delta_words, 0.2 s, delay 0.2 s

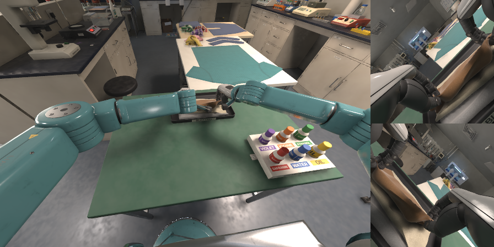R 172 407 487, -5 96 28, -26 -29 92, 1, tips 15 39 123, 20 55 124, 4 55 124. L -1 405 457, -5 95 30, 5 30 -95, 0, tips 16 -39 124, 22 -53 125, 4 -52 124. Base. Head -8 50. Camera 1263, 0 77 64, 100 0 0

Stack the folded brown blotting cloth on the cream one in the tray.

R right 1 down 2 near 7 tipaway 0 close 1t501506498i500495498m500499500 L down 2 near 6 tipnear 1t501491497i499506498m500502499 B500500500 E499500
